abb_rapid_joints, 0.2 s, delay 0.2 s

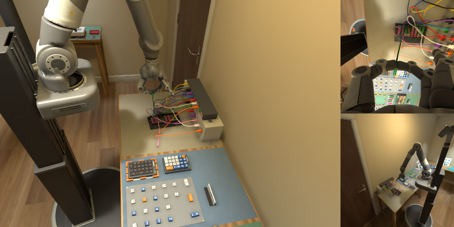R joints -2 23 9 136 -17 23 21, 427 63 1082, 3 0 -100, 99 -11 3, 0, tips 0 -13 158, 30 98 175, 0 8 159, -30 102 174. Torso joints 984. Base. Camera 150 -727 1716, 33 66 -68, 92 -39 7
MoveAbsJ [-1.9,22.9,8.7,136.3,-17.1,22.5,21.1], vmax, fine, tool0;
g_MoveTo 0.0;
Set_thumb [0.0,-12.8,158.4];
Set_index [30.3,98.2,175.2];
Set_middle [0.0,8.1,159.1];
Set_ring [-30.3,101.6,174.2];
Set_torso [983.6];
Set_base [0.0,0.0,0.0];

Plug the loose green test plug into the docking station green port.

MoveAbsJ [2.3,25.7,12.2,134.1,-21.9,22.6,16.6], vmax, fine, tool0;
g_MoveTo 0.1;
Set_thumb [0.0,8.0,142.4];
Set_index [30.3,98.5,175.2];
Set_middle [0.0,-21.7,135.9];
Set_ring [-30.3,108.5,169.8];
Set_base [0.3,0.0,0.0];
